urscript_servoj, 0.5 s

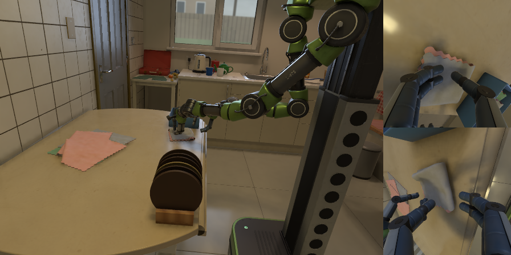R joints 20 -21 109 66 -30 110, 495 -282 844, 58 7 -81, -80 -11 -59, 45, tips 0 -31 145, 12 31 146, -12 30 146. L joints -35 32 49 47 -27 126, 622 -234 828, 22 -33 -92, 50 -77 40, 13, tips 0 16 145, 12 -15 146, -12 -14 147. Torso joints 656. Base. Camera 493 1019 1342, 3 -93 -36, -100 -6 6
servoj([0.3575, -0.3659, 1.8966, 1.1481, -0.5222, 1.9174]) # right
rq_move(165) # right
set_thumb([0.000, -0.031, 0.145]) # right
set_index([0.012, 0.031, 0.146]) # right
set_middle([-0.012, 0.030, 0.146]) # right
servoj([-0.6191, 0.5546, 0.8503, 0.8275, -0.4629, 2.1924]) # left
rq_move(228) # left
set_thumb([0.000, 0.016, 0.145]) # left
set_index([0.012, -0.015, 0.146]) # left
set_middle([-0.012, -0.014, 0.147]) # left
set_torso([0.656])
set_base([0.000, 0.000, 0.0000])

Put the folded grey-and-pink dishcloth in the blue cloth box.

servoj([0.3578, -0.3661, 1.8966, 1.1490, -0.5228, 1.9169]) # right
servoj([-0.6328, 0.6219, 0.6706, 1.0316, -0.3893, 1.9765]) # left
rq_move(227) # left
set_index([0.012, -0.015, 0.147]) # left
set_middle([-0.012, -0.015, 0.147]) # left
set_base([0.000, 0.000, 0.0001])
